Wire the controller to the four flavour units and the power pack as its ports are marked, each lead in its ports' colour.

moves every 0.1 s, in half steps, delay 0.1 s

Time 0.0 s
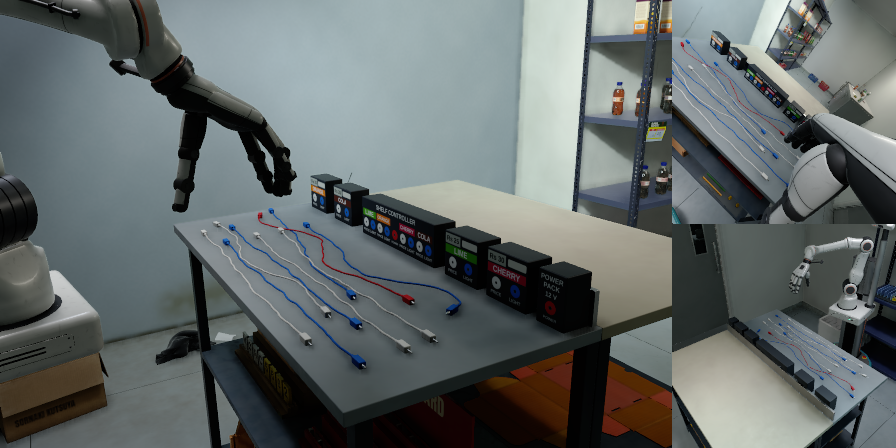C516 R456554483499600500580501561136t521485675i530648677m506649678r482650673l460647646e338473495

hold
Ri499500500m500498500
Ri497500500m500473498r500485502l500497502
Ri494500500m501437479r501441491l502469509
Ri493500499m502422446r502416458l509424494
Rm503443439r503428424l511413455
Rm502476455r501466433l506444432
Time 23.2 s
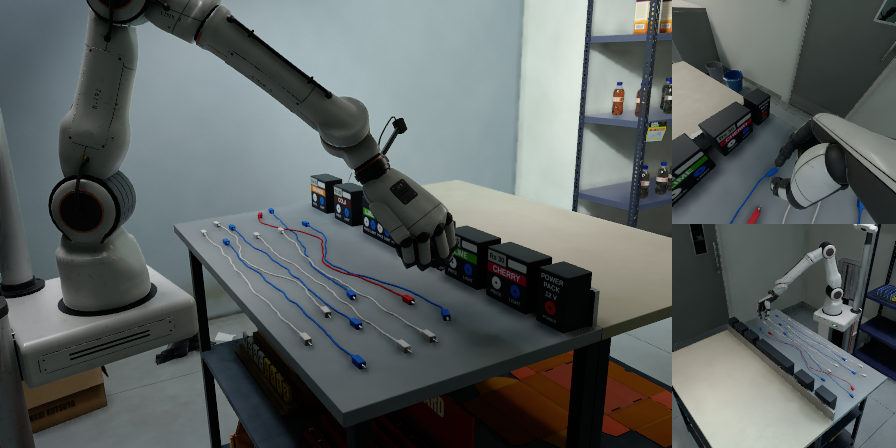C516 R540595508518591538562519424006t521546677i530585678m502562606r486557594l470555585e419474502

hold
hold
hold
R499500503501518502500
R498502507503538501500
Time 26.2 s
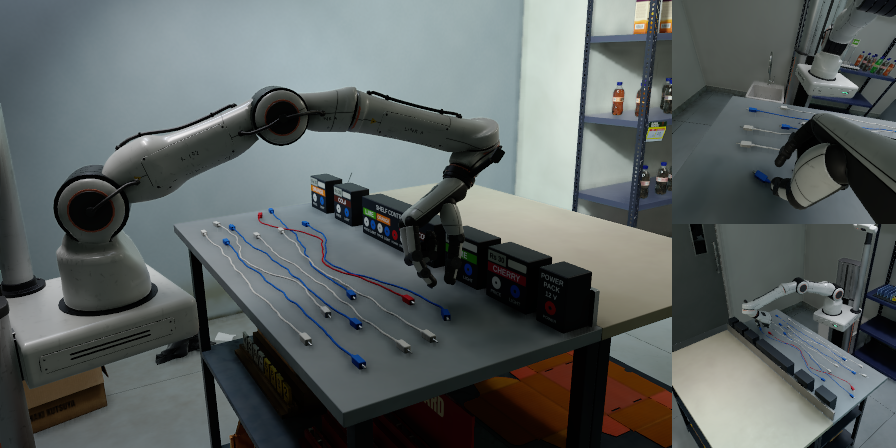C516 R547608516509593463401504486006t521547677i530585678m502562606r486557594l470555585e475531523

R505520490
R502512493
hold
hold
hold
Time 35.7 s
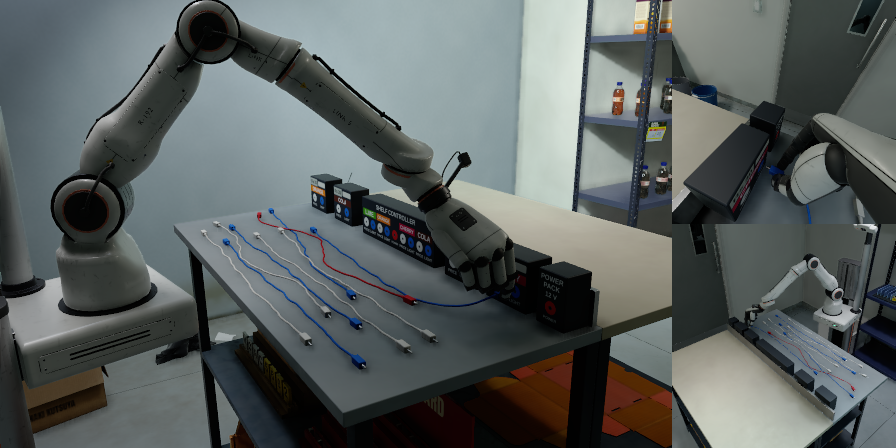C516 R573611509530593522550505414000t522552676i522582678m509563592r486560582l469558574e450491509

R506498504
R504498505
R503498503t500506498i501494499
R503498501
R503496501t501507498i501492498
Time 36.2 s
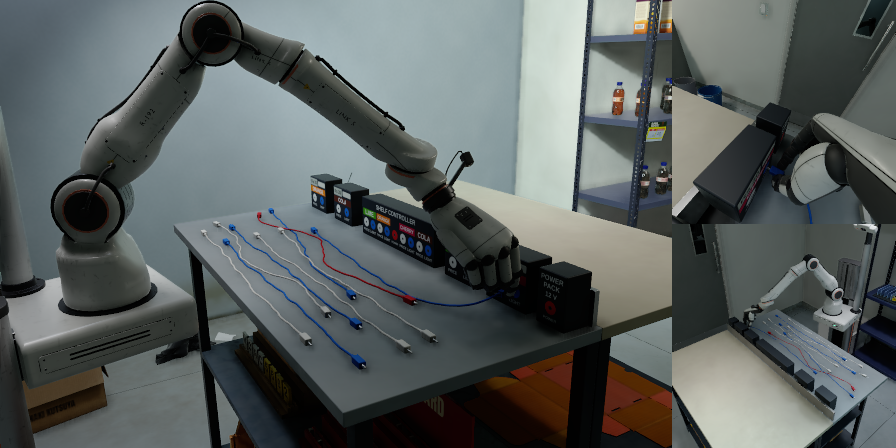C516 R575611510530593522551504414000t521552676i522582678m509563592r486560582l469558574e451492510

Rt502508498i501491497m500501499r499501499l501500499
Rt503509498i502489497m500501498r499501498l500501499
Rt503511497i502489496l500501498
R499498503t503513496i502487496
R493498498m500500499
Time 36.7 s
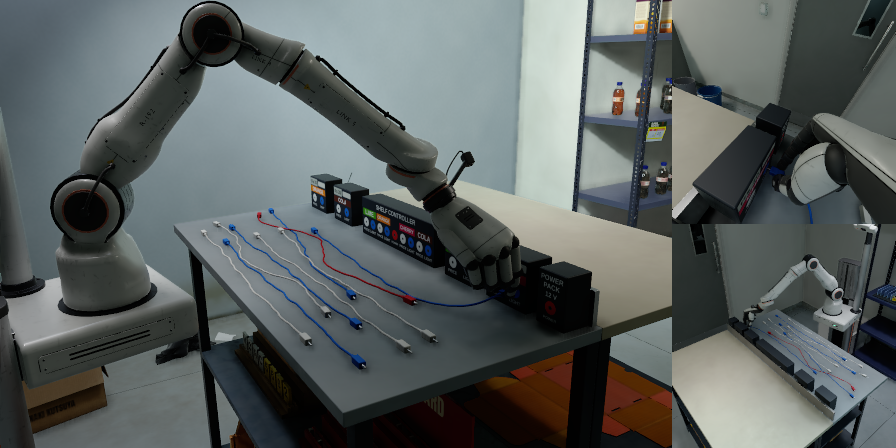C516 R575611510530593522550504414000t521552676i523581678m509564590r485561580l469559573e451492510

R488498496r500501499
R488498496t502510497i502489497
Rt501506498i501493498
Rt501505498i501494498m500500501r500499501l501500501
Rl501499501
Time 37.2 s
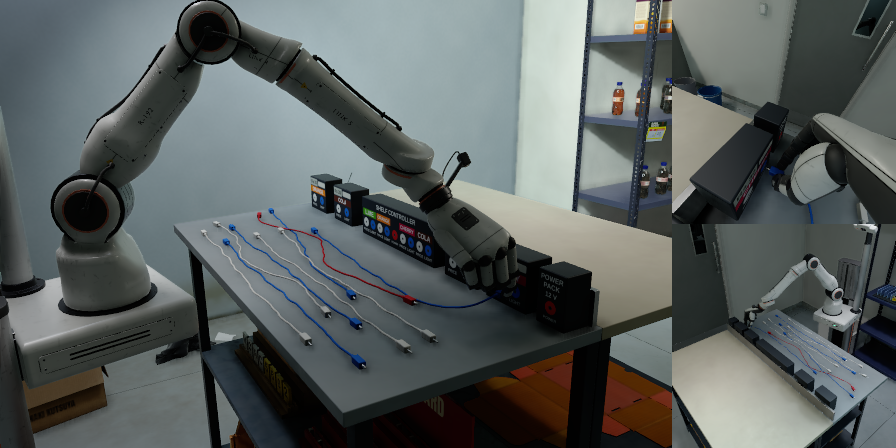C516 R573611509530593522551504414000t521552676i523581679m509564590r486561580l469559572e450491509

R497496499i501495498m500499502r500499502l501499502
R497490499
R498484501
R502486506
R507494506
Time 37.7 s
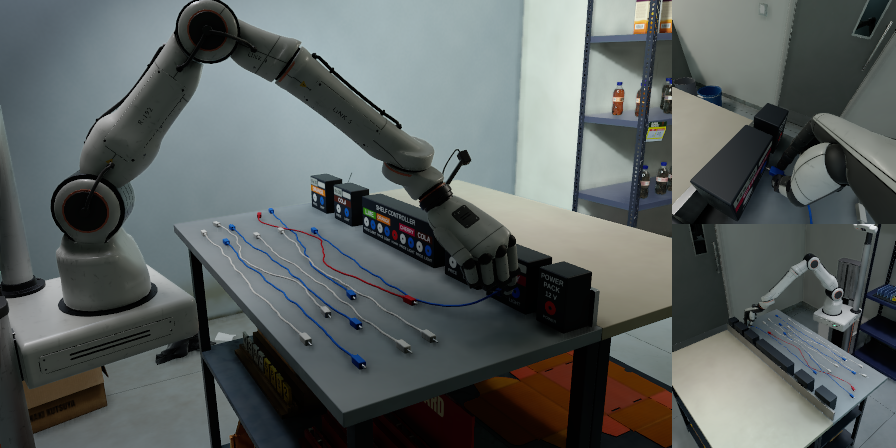C516 R573609509530593522551504414000t521551676i523582678m509563592r486560582l469558574e449490509

R506498504
R503498503
hold
Rt502507498i501493498
Rt502509498i501492498m500501499r500500499l501500499
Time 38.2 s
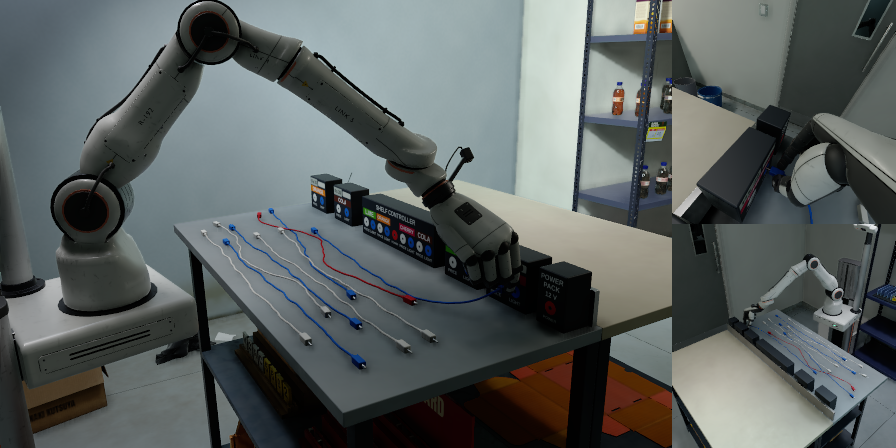C516 R575609510530593522550504414000t521552676i523582678m509563592r486560582l469558574e450491510

Rt502510498i501490498m500501498r500501498l500501499
R500498500t502512497i501489496
R492498496i502487496l500501499
R487498494t503512496m500500499
R487498494t503511497i502490497r500500499
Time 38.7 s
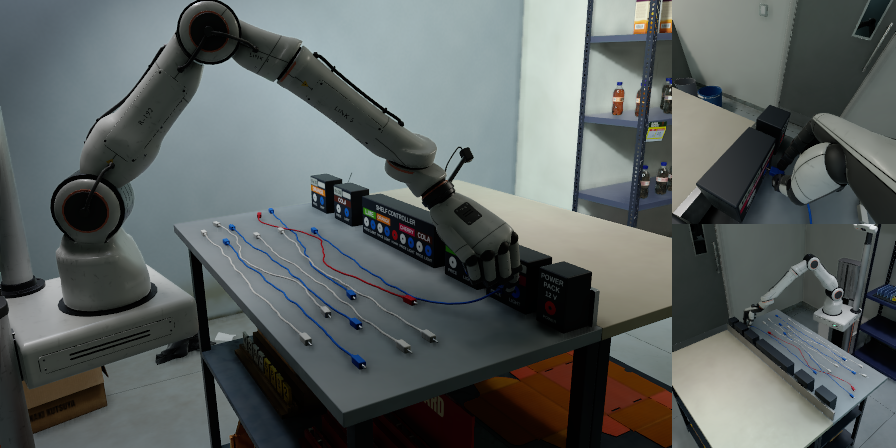C516 R574609510530593522551504414000t521552676i523581678m509564590r486561580l469559573e449490509

Rt502507498i501493498
Rt501505498i500494498m500500501r499500500
Rm500499502r500500501l501499501
R500500500r500499502l501499502
R501508497m500500502
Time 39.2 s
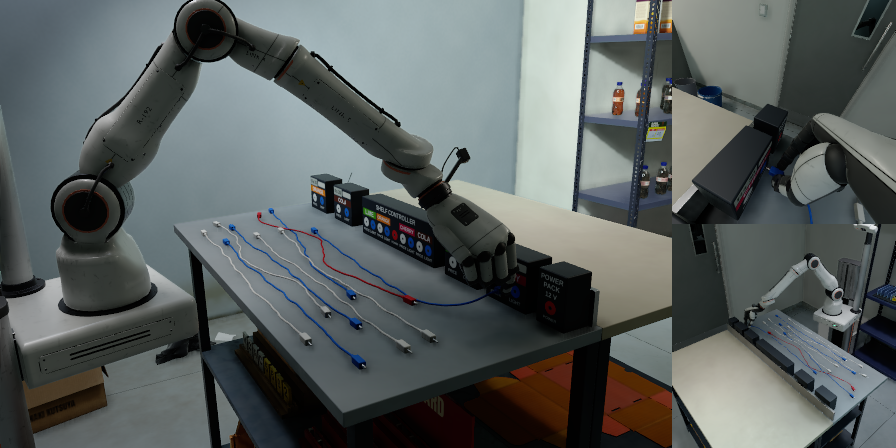C516 R573609509530593522551504414000t521551676i522581678m510563591r486561580l469559573e449490509

R504514494
R507510497
R510502503
R506496504
R503496503
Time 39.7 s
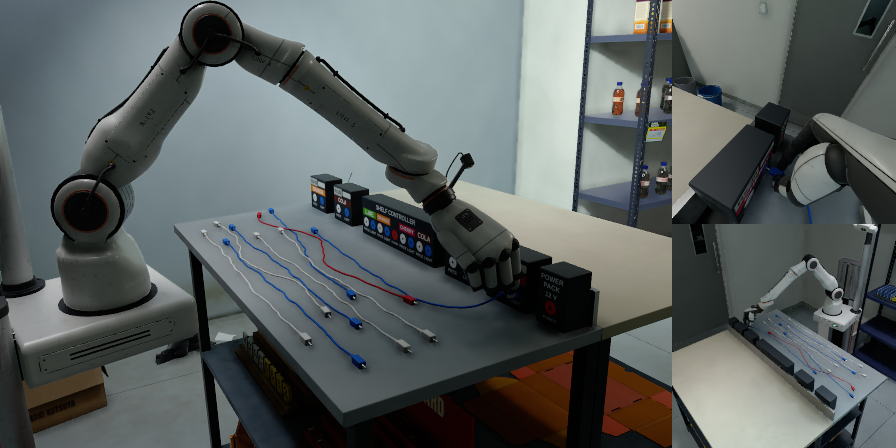C516 R575611509530593522551504414000t521551676i522581678m510564592r486560582l469558574e451492509

Rt502507499i501494498
R501498502t502508499i501493498m500500499
Rt502510498i501491497r500501498l501500499
Rt503511497i502490497m500500498l500501498
Rt503512496i502489496
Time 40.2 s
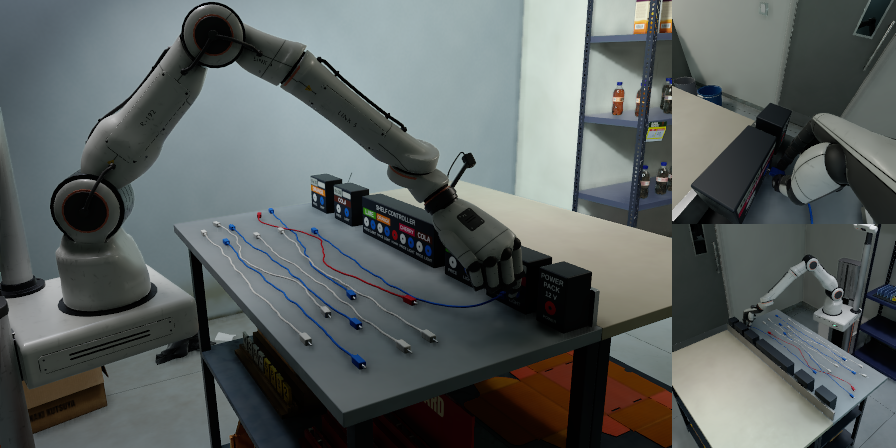C516 R576611509530593522551504414000t520552677i522581678m510564591r486560581l469558574e452492510

Rt504515495i503485495
R501498502t504518494i503482494
R501500504m499500499
Ri503481493r499501499
R504500505
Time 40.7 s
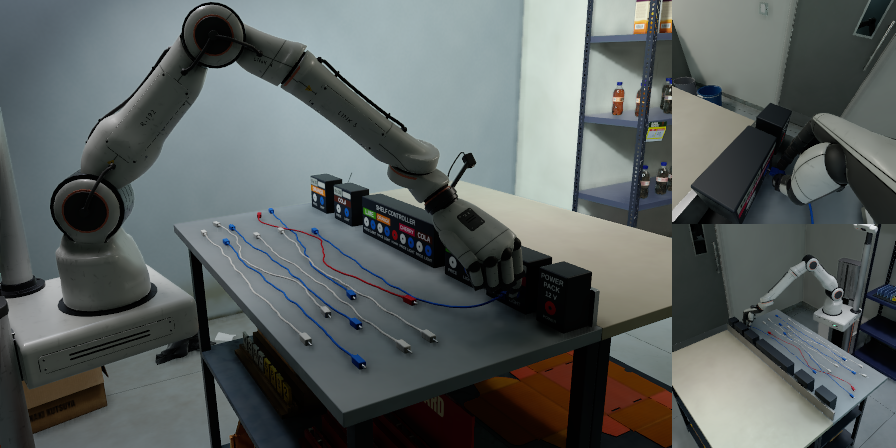C516 R576611509530593522550504414000t520553676i523581678m510564590r486561580l469559572e452492510

R507500506
R507502506
R505500509
R508500510
Rt506518494
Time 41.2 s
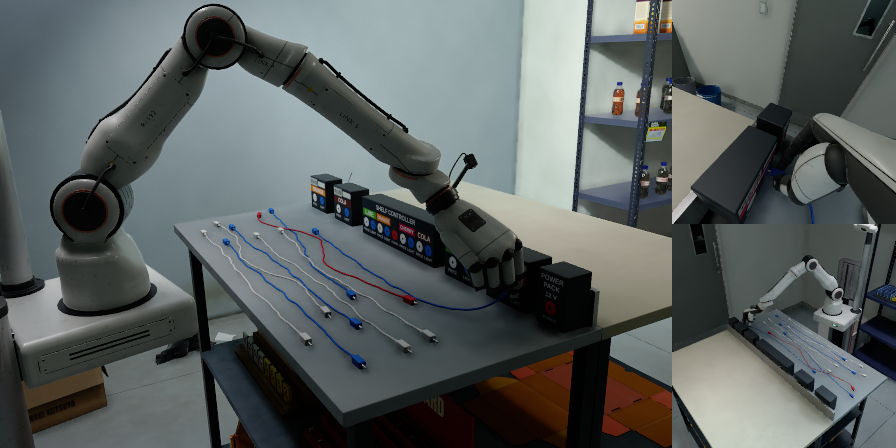C516 R576612509530593522550504414000t519553676i523581678m509564589r485561579l468559572e452493510

R509500512
R509500514
R511500513t508518494
Rt505517494
hold
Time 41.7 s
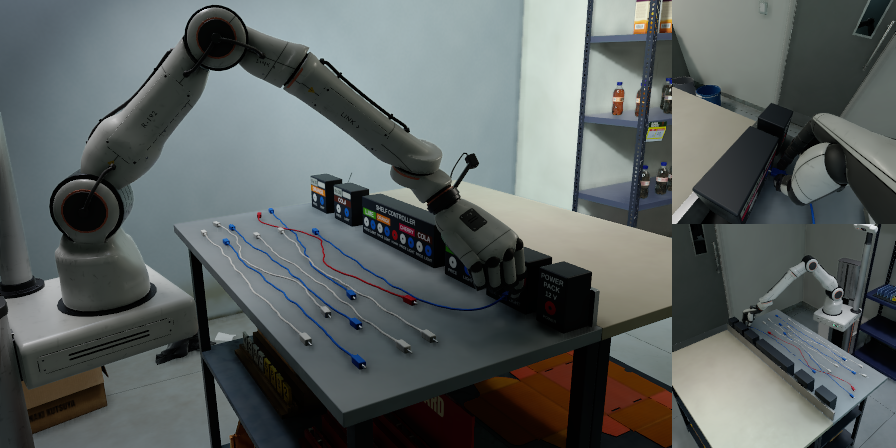C516 R577612509530593522550504413000t518554676i523581678m509564589r485561579l468559572e453494510

R506500511
R503500509
hold
hold
R504498511
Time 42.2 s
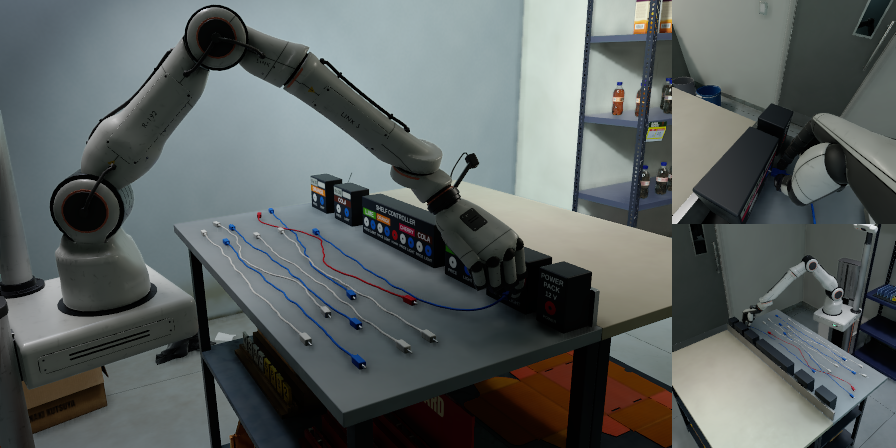C516 R577612509530593522550504413000t517554675i523582678m509564589r485561579l468559572e453493510

R505496513
hold
hold
hold
R507504512
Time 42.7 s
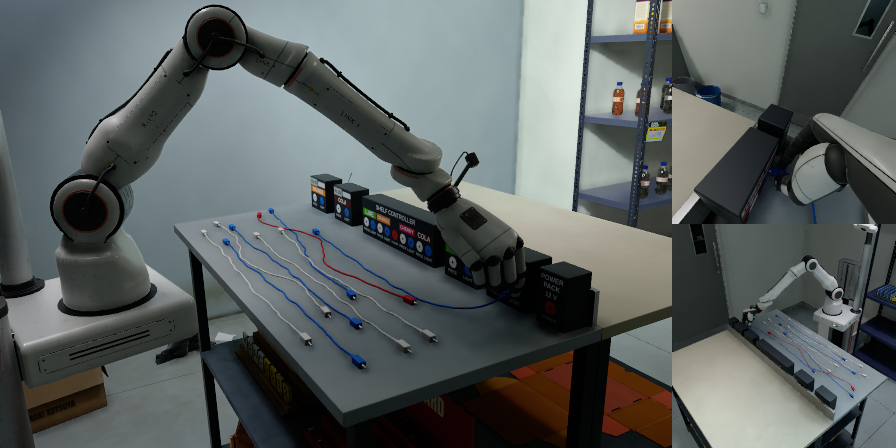C516 R577611510530593522550504413000t517554675i523582678m509564589r485561579l468559572e453493510

R507508512
hold
hold
hold
R499500509
R488498502
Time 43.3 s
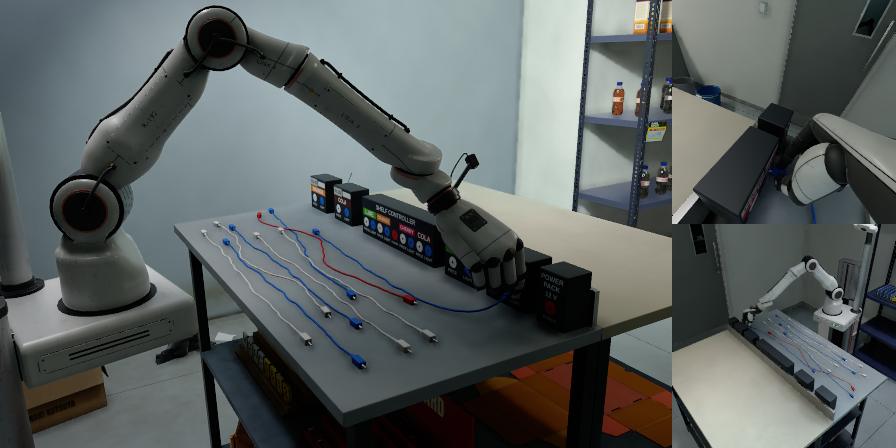C516 R577612510530593522550504413000t517554675i523582678m509564589r485561579l468559572e453493510

R472492493
R453488481500502500500
R432486468500504500500t501517494
R423488458500506500500t501515495i502483494
R422500457501506502500t501513496i502484495
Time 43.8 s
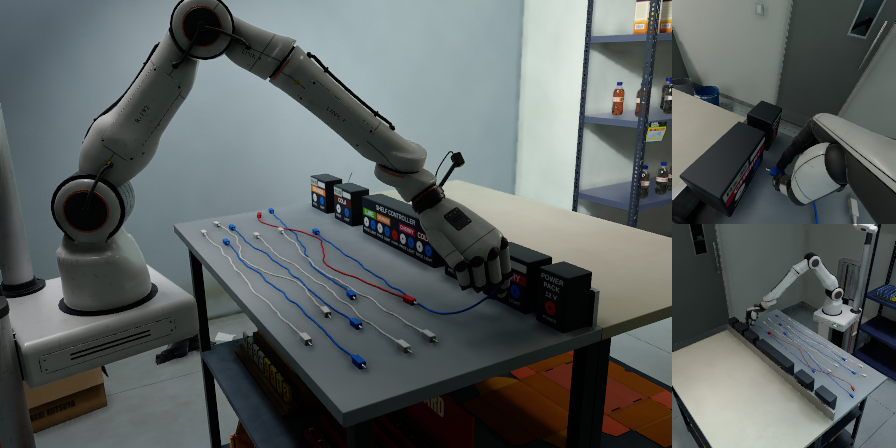C516 R565610505531593521549504413000t520553676i524581678m509564589r485561579l468559572e443485507

R430516462501506502500t502515495i502483494
R449532472t503517494i503481493
R470538483t503518494
R486532492501502502500
R495520498t503515495i502485494
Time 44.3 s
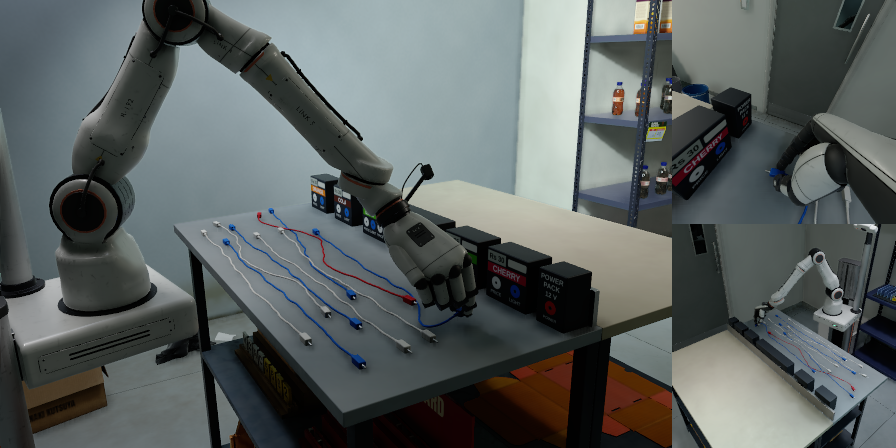C516 R552616497532592521545504411000t518553676i524581678m509564589r485561579l468559572e440484505

R498506501t502509498i500490497m500501499
R498500501t502508498i500492498
hold
hold
Rt502506498i501494498
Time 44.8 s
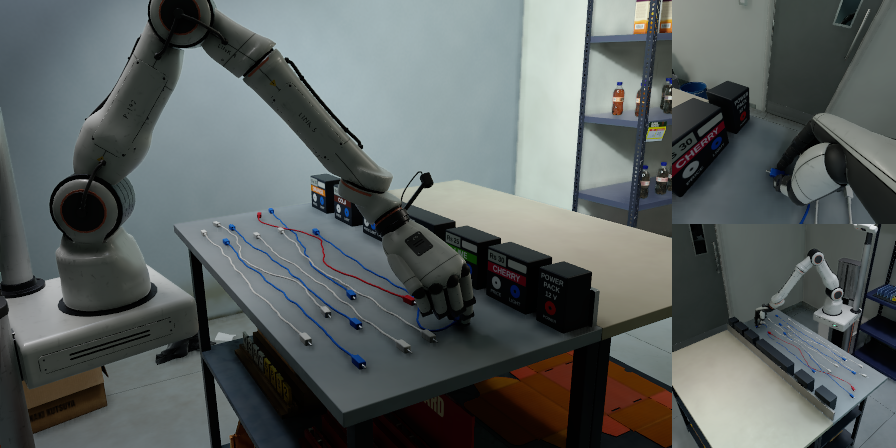C516 R552618497532593521545505411000t518552676i523581679m509564588r485561579l468559572e441484505

Rt500502499i500498499
Rt500499500i500501500
Rt500499500
Rt500498500i500502500
Rt500498500i499503500
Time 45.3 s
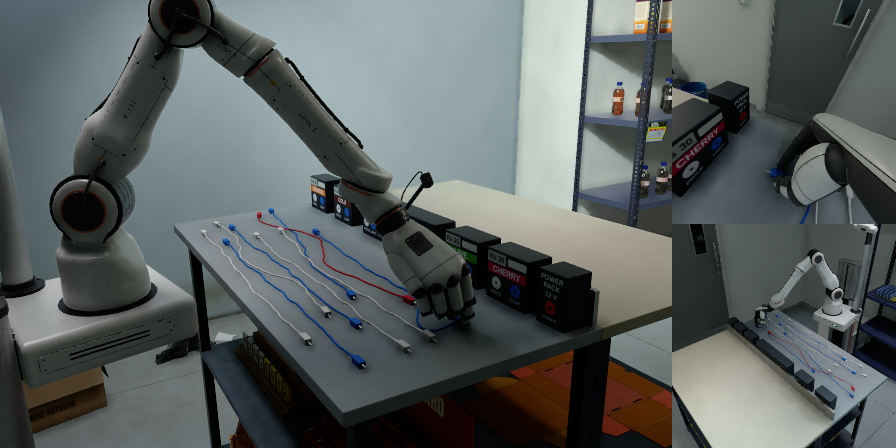C516 R552618497531593521545505411002t518550676i523582679m509565588r485561579l468559572e441484505

Rt501496500i499506500m500499502r500499502l500499502
Rt502497500i499504499m500496506r500500505l500500504
Rt503498500m500495508r500499506l501498505
Rm500500508r501495507l502497508
Rm500500505r500497508
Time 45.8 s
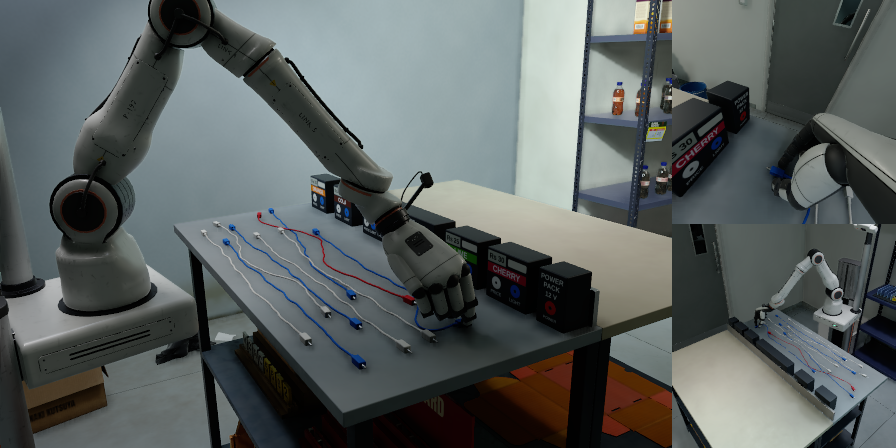C516 R552618497531593521545505411006t520546676i522587678m509560595r485560585l469558577e441484505

Ri500499500m500500504l500500504
Rm500500503r500501504l500500503
Rm500500503r500500503
R497496499m500500503
R492486496m500500503l501499501
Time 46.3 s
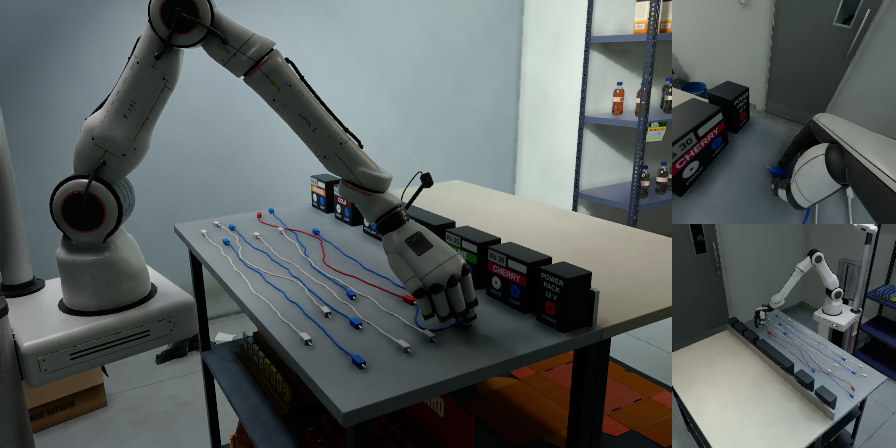C516 R552618497531593521545505411006t521547676i522587678m509561601r486557593l469556584e441484505

R485476493m500500503
R482472492m499501503
R485472493m499501502
R485472493
R485474493
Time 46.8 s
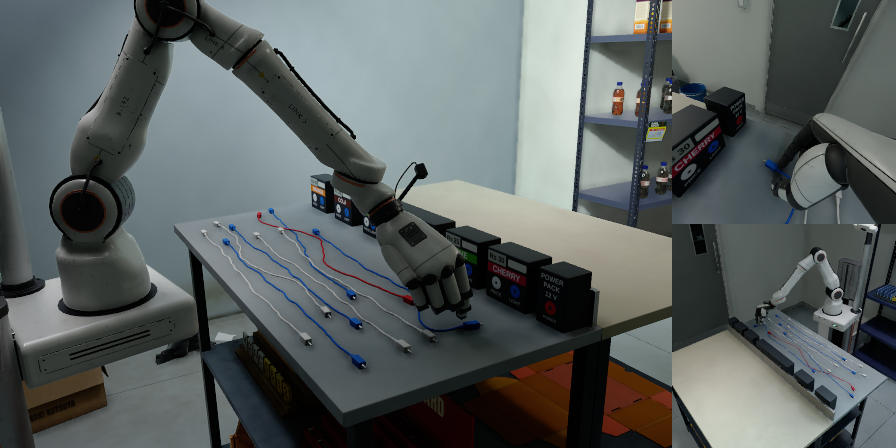C516 R548612496532593521545505411006t521547676i522587678m509561605r486557594l470555585e434480504

R490484495
Ri501500500
hold
hold
hold
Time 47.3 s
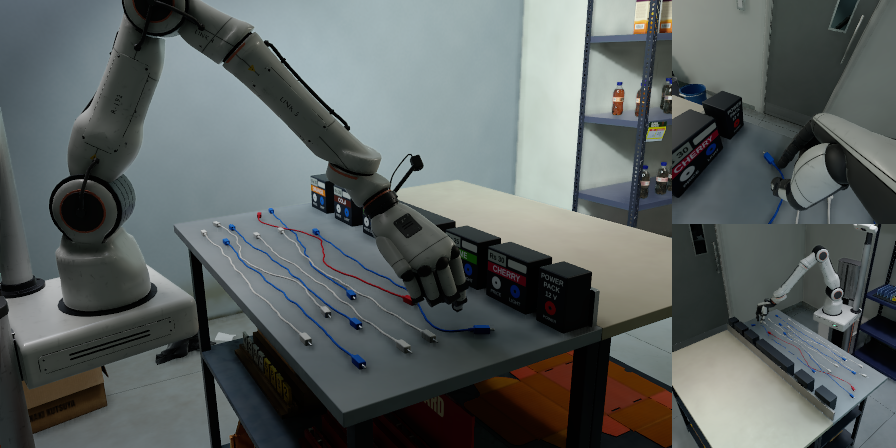C516 R547609495532593521545505411006t521547676i523587678m508561605r486557594l470555585e432479504

hold
hold
hold
Ri499500500
hold
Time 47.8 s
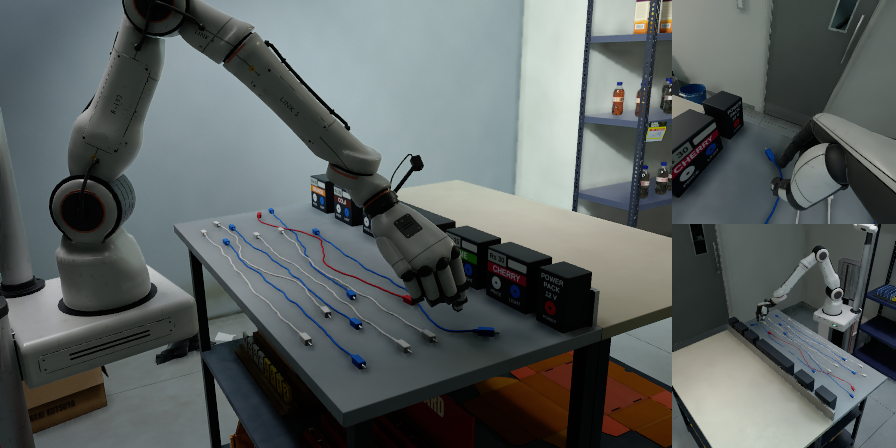C516 R547609495531593521545505411006t521547676i523587678m508561605r486557594l470555585e432479504

hold
hold
R507496495
R516496492499504498500
R515498494500512500500
R508498499500520500500
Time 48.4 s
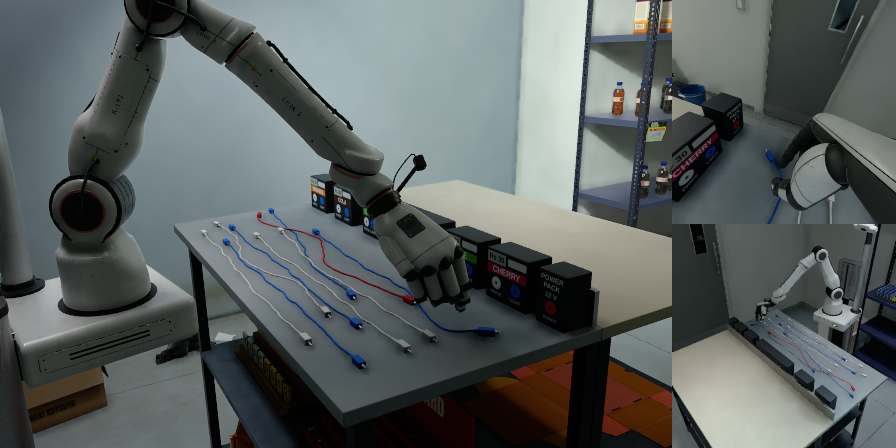C516 R549609494532593520543505410006t521547676i523587678m508561605r486557594l470555585e434480504

R504498500500528500500
R504498500500532500500m499500500
R504500500500534500500
R503500503500536500500i501500500
R504500500500536500500
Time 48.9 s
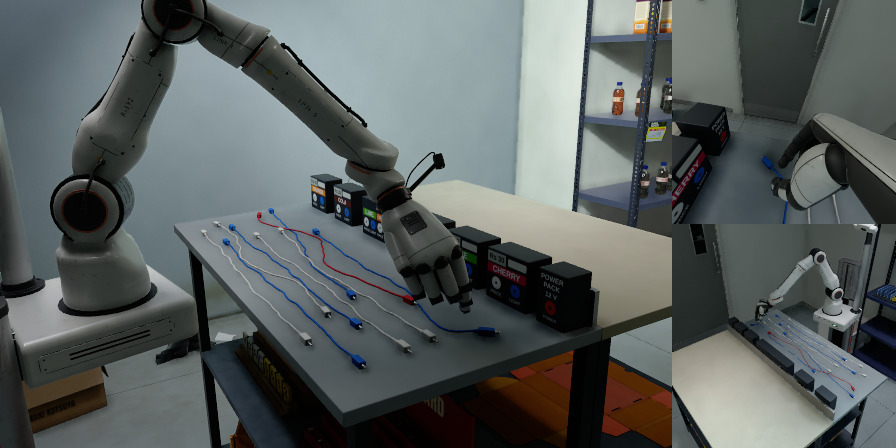C516 R551609493537593510515505401006t521547676i523587678m508561605r486557594l470555585e440484508

R504500500500536500500
R504500500500536500500m499500500
R505500502500534500500
R504500500500528500500
R506500498501522502500
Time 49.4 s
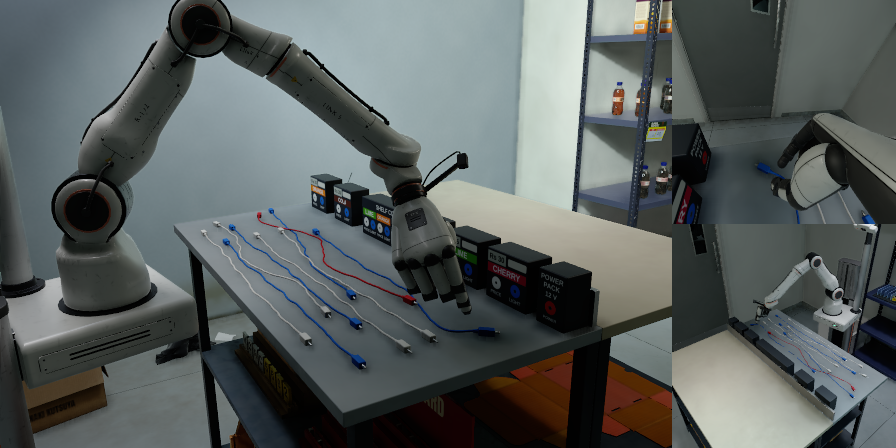C516 R553609493538592497482505402006t521547676i524587678m507562605r486557594l470555585e448490512

R509502497501514502500i501500500
R513504495500506500500
R507504495m499500500
hold
hold
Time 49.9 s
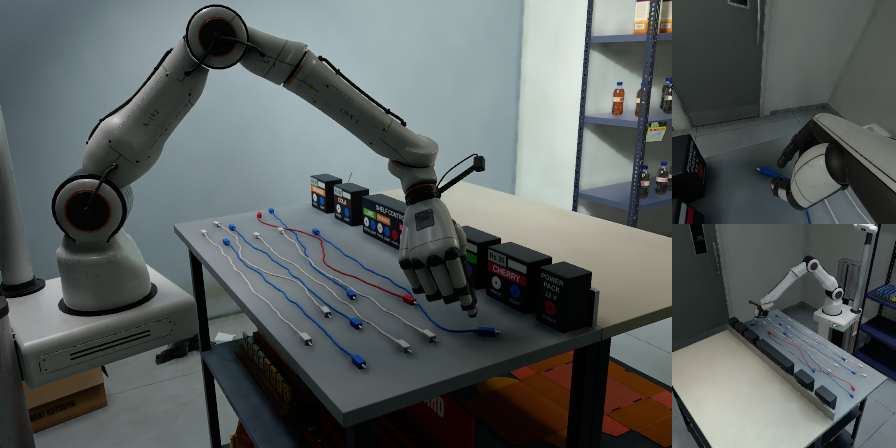C516 R555610492537593494473505404006t521547676i525586678m506562605r486557594l470555585e452493513

hold
Ri504496500
Ri504495499
Ri503494499
Ri502494498m501500500
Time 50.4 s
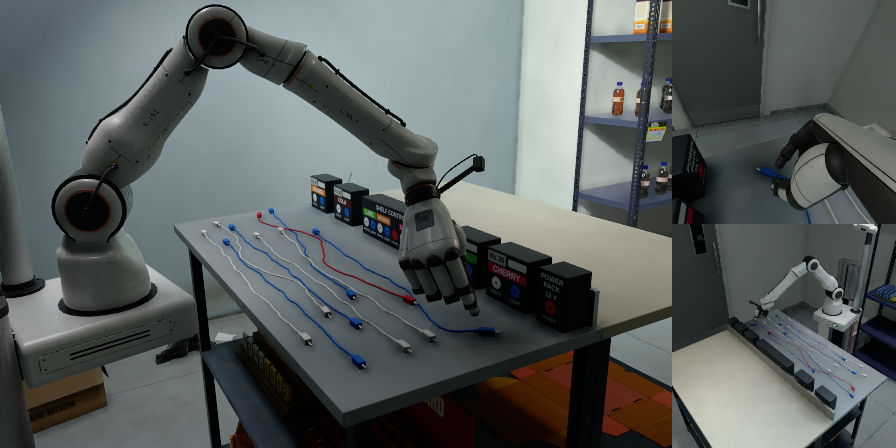C516 R555610492537593494473505404004t521546676i529581677m506562605r486557594l470555585e452493513

Ri502495499
Ri501495499
Ri500495499
Ri499495498m501500500
Ri499495498
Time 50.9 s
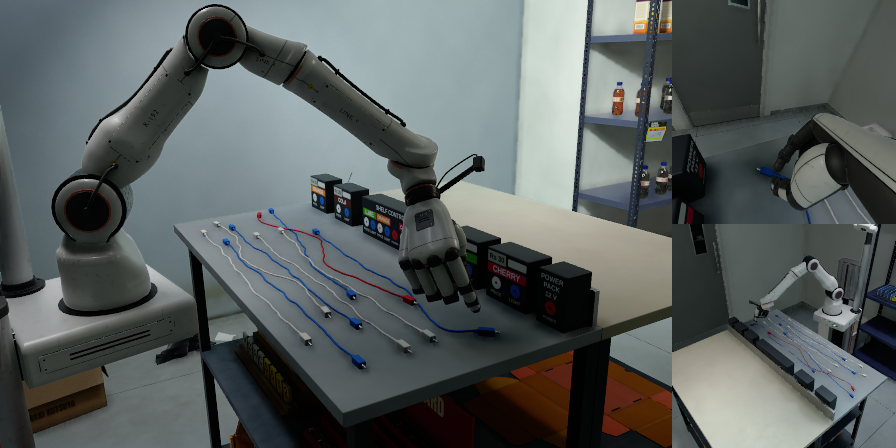C516 R555610492537593494473505404000t521546676i530573675m507562605r486557594l470555585e452493513

Ri499497499
hold
hold
Ri497509503m501500500
Ri494516504
hold
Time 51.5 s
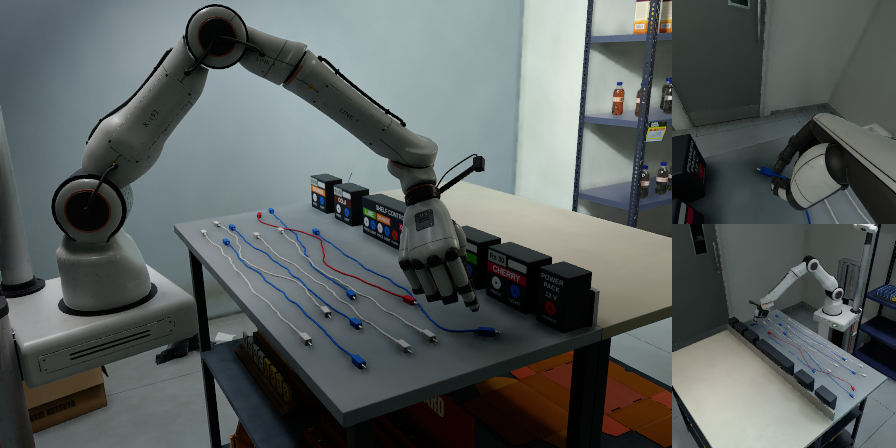C516 R555610492537593494473505404002t521546676i527578677m509562605r486557594l470555585e452493513

hold
Ri498503500
hold
hold
Ri499500500
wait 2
R506504493
R514510491
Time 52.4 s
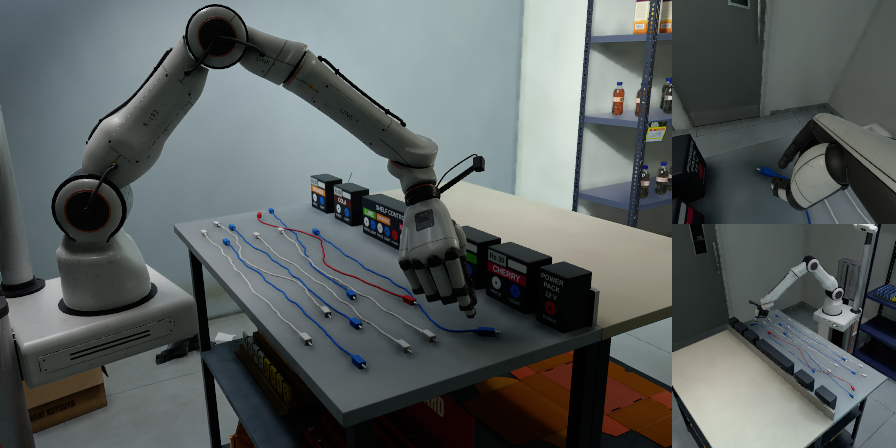C516 R555610492537593494473505404006t521546676i522586678m509562606r486557594l470555585e452493513

R519520487
R520524486
R515526490
R509524495
R501520497
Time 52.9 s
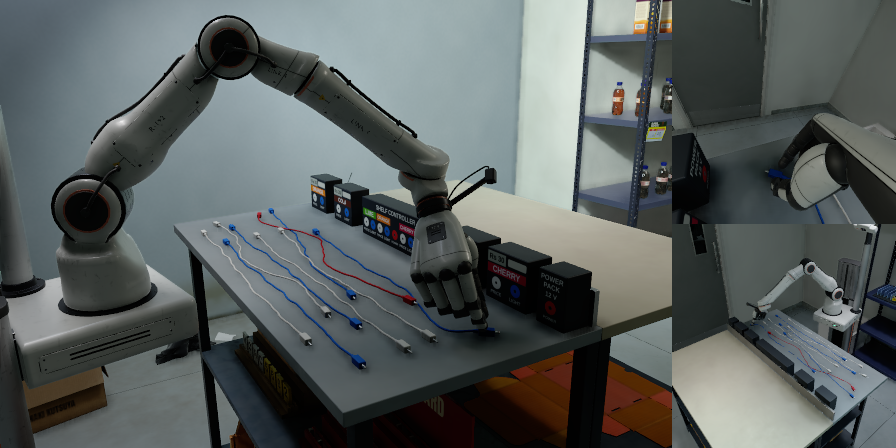C516 R561617489537593494473505404006t521546676i522586678m509562606r486557594l470555585e458499512

R499512498
hold
hold
Rt500504500i500497500
hold
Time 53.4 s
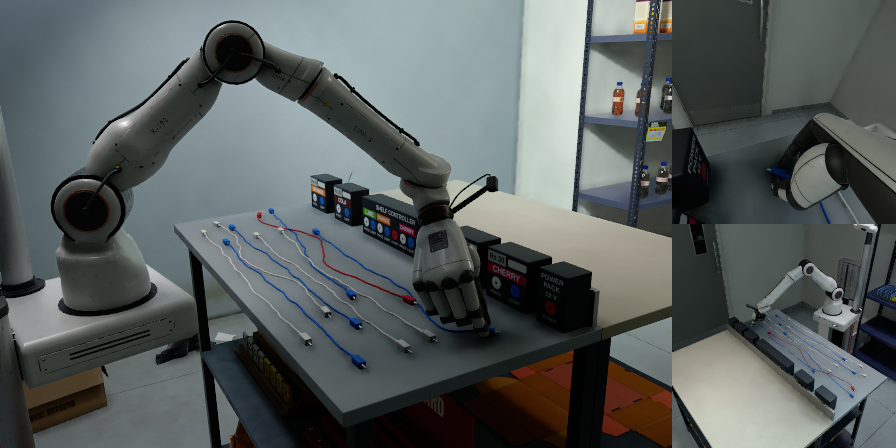C516 R561619489537593494473504404006t521546676i522586678m509562606r486557594l470555585e458499512

Rt500504500
Rt500504500i500496500
hold
Rt501500500i500501500
Rt501504498i501496498m500500498r500500498l500501499
Rt501509497i501492497m500499495r500500496l501501496
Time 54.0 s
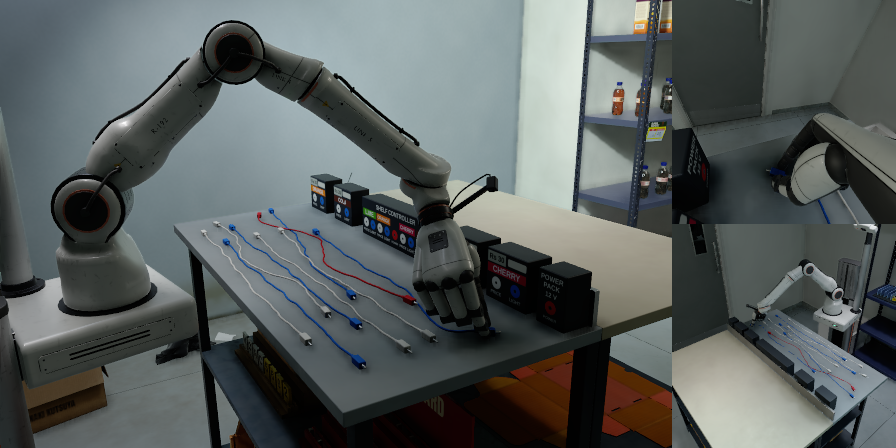C516 R561619488537593494473504404000t521551676i523583678m509562605r486557594l470555584e459499512

Rt501511496i502489496r500500496
Rm500500495r500500496l501501496
Rt501510497m500500495r500500496l501501496
Rt501508498i501493498r500500496
Rt501510498i501492498m500500496r500501496l500501497
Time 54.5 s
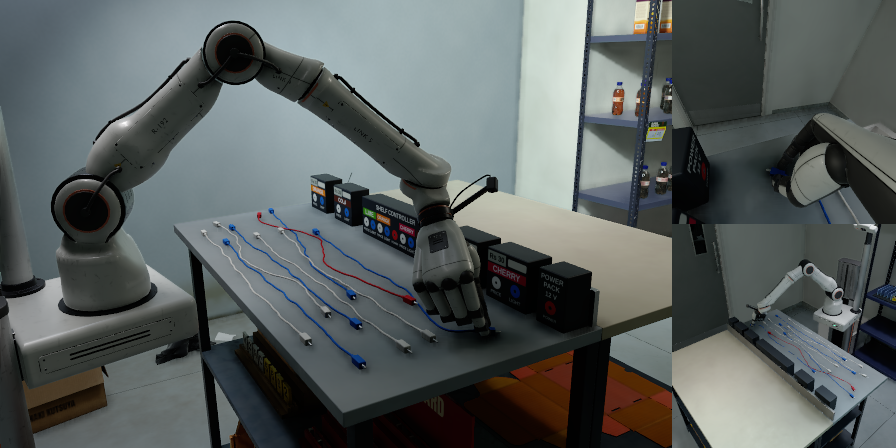C516 R561619489537593494473504404000t522552676i523581677m509561597r486557587l470557578e459499512

Rt501510497i501491497m500500496r500501496l500501497
Rm500500496r500501496l500501497
Rt501510497m500500496r500501496l500501497
Rm500501496l500501497
R498494501r499502498
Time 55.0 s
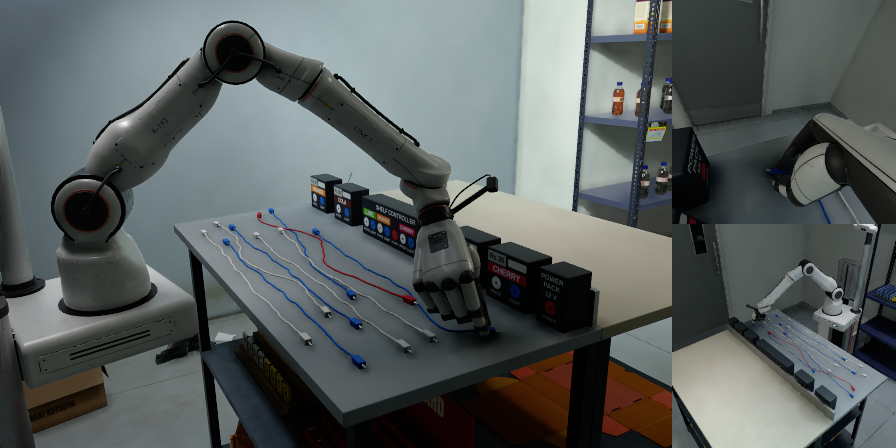C516 R561619489537593494473505404000t522552676i523581677m509562592r486558581l469559573e459499512

R498484501
R499470503500496500500t501507498i501495498m500501498r499502499
R498458505500492500500t500503499i500498499m500501499
R499456509500484500500m500501501r500501500l501500501
R499460515500474500500t500504499i500496499m500500502r500500501
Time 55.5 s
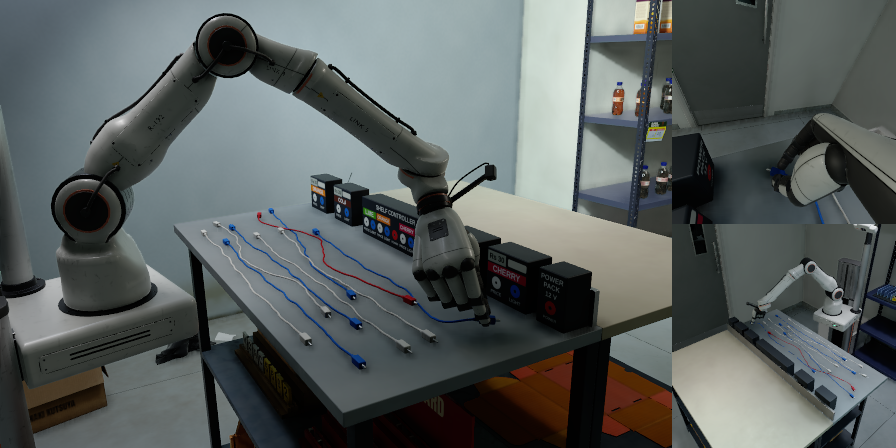C516 R561611490537593497480505402000t521552676i523582677m509564589r486560580l469559572e454495512

R501464521499468498500t500503499l501499502
R502470527499466498500t501505499i501495499
R505480530500464500500t501506498i501493498l501500500
R506488532500464500500t501507498i501492498m500500499r500501499l500501499
R508496533500464500500t501508498i501491498r500501498
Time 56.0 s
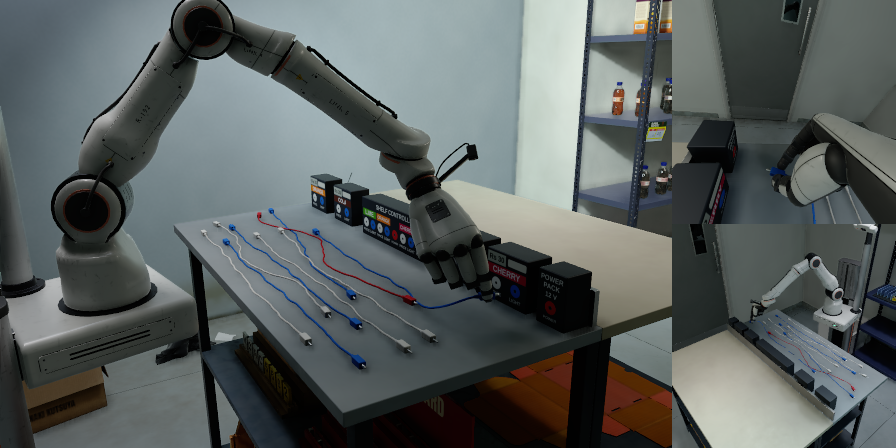C516 R563605498536593508512504401000t521552676i523582677m509563591r486560581l469559573e446488511

R513504534500464500500t501509497i502490497
R518512530502470499500t501510497m500501499l500500499
R519518523501476497500t501511497i501490497
R517520517501484497500i501490497
R513520512
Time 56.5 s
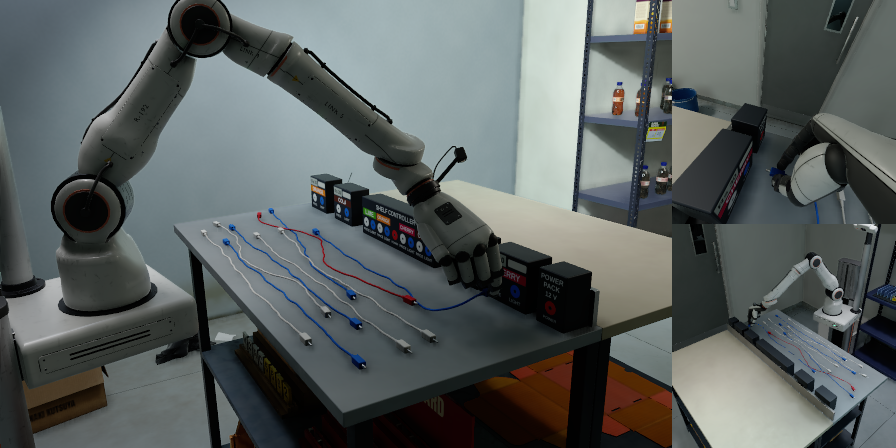C516 R567609506533593517536504407000t521552676i523581678m510564589r486561580l469559572e446488510

R511512507
R503504503500500500500t501507498i501493498
Rt501504499i501496499
R497498499m500499502r500500501l501499501
Rr500499502l501499502
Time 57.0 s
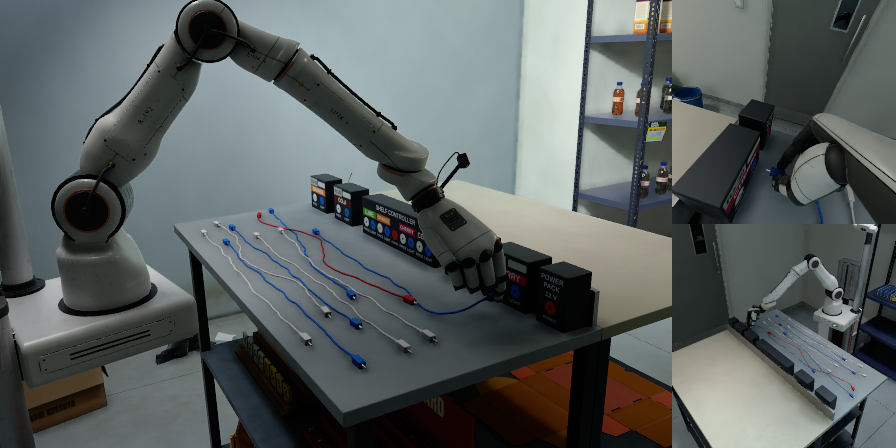C516 R569611507533593518538504407000t521552676i523582678m510564589r486561580l469559572e449490511

R503498501500502500500m500499503
R511498507500504500500
R517498511500504500500
R519498510500504500500
R518498508499504498500
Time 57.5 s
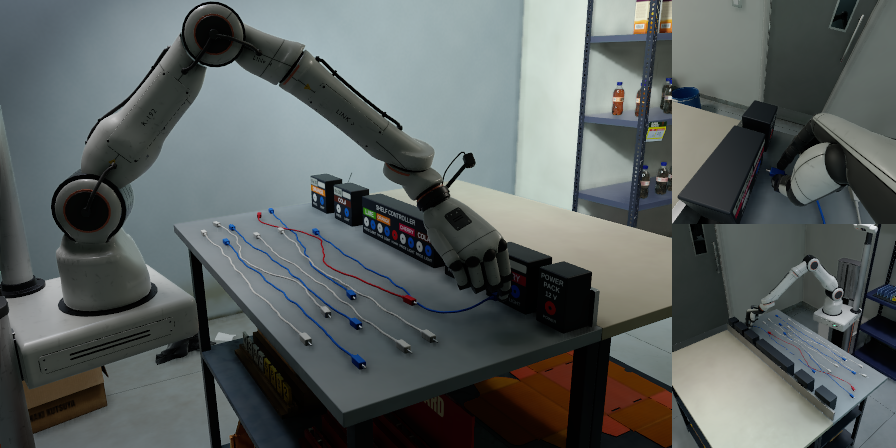C516 R573611509533593517535505406000t521552676i523582678m510563592r486560582l469558574e452493512

R513498506
R508498504l501500501
R505496502
R503496503
R503498503t501504499
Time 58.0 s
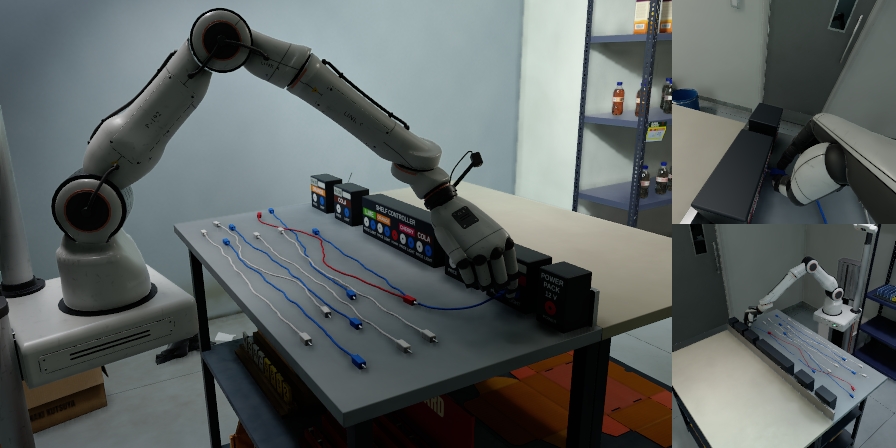C516 R575611510534593516534504406000t521552676i523582678m510563592r486560582l469558575e453494513

Rt501505499i500494498
Rt502507498i501493497m500500499r499501499l500500499
R501498502t503508498i501492498m500501498r499501498l500501498
Rt502509497i501491497
Rt503510497i501490497m499501498
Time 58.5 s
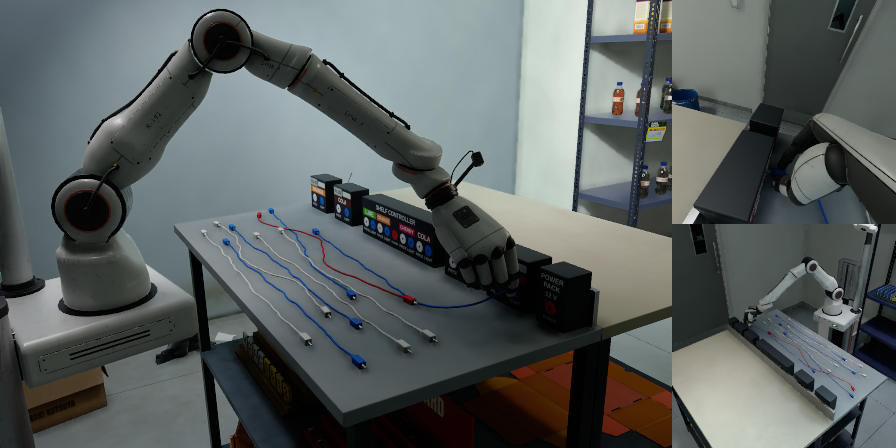C516 R576611510534593516534504406000t521552676i523582678m510564591r485561581l469559573e454495513

Rt503516495i502485495
R501500502t504517494i503484494
R503500501i503483494r500501499
R503502503
Rt504517495
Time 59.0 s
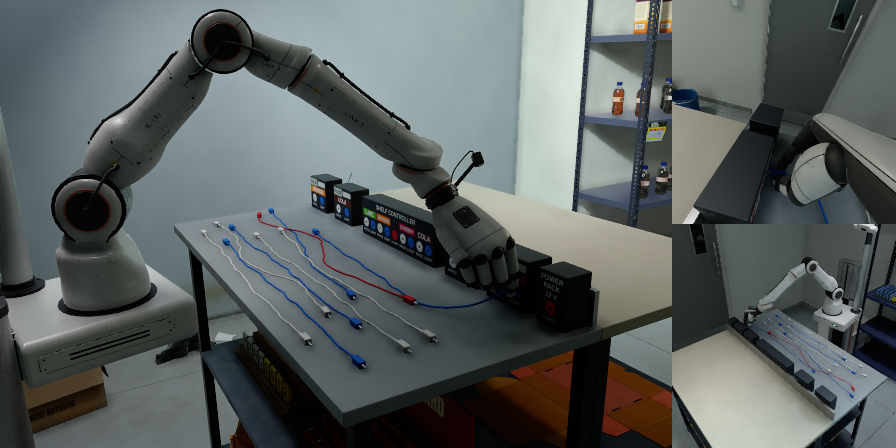C516 R576611510534593516534504406000t520553676i523581678m509564590r485561580l469559573e454495513

R506502504
hold
hold
hold
R507498506
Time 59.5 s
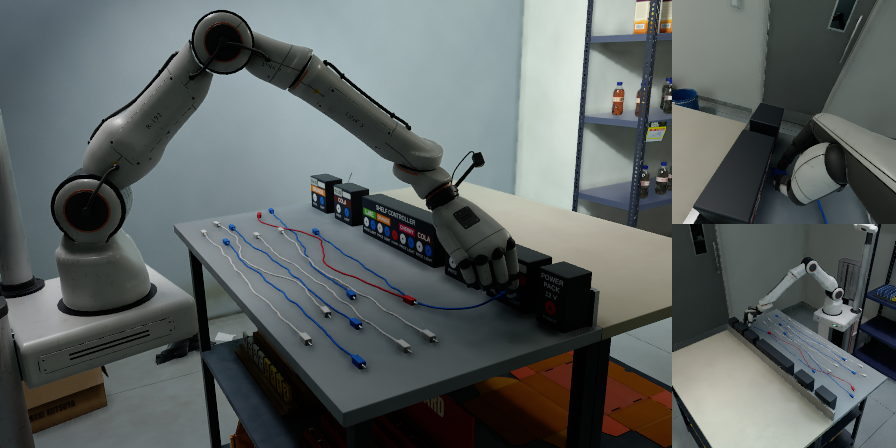C516 R576612510534593516534504406000t520553676i523581678m509564590r486561580l469559573e454495513

R505496509
hold
hold
hold
R507504506
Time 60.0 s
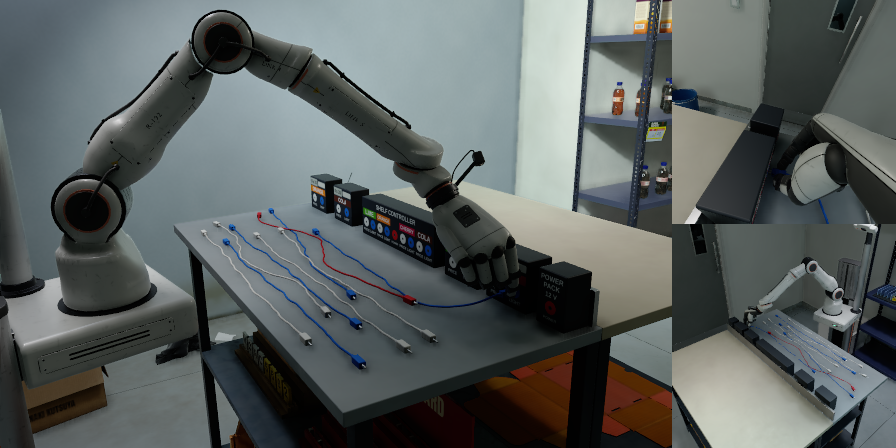C516 R576611510534593516533504406000t520553676i523581678m509564590r486561580l469559573e454495513

R507508506t506516495
hold
R509504507
hold
Rt504516495
